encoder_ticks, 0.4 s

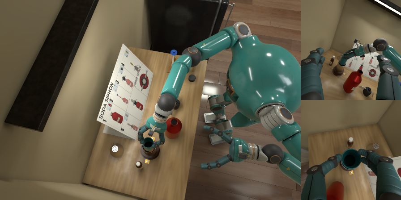R joints 134 9 -62 40 80 -68 95, 640 246 1035, 42 46 -78, 82 -57 11, 42, tips 0 -31 145, 12 26 146, -12 32 147. L joints -36 77 98 144 73 -34 157, 422 329 1175, 96 -27 -7, -23 -90 38, 126, tips 0 75 145, 12 -74 147, -12 -74 147. Torso joints 360. Base. Camera 616 454 2028, -2 -38 -92, -99 15 -5
3575,2154,1341,2507,2959,1270,3123,42,0,-31,145,12,26,146,-12,32,147,1638,2920,3164,3685,2877,1666,3840,126,0,75,145,12,-74,147,-12,-74,147,360,0,0,2048

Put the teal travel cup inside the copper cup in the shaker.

3536,2175,1285,2576,2959,1318,3169,27,0,-26,144,12,26,146,-12,25,146,1638,2920,3167,3684,2879,1665,3839,126,0,75,145,12,-74,147,-12,-74,147,359,0,0,2048
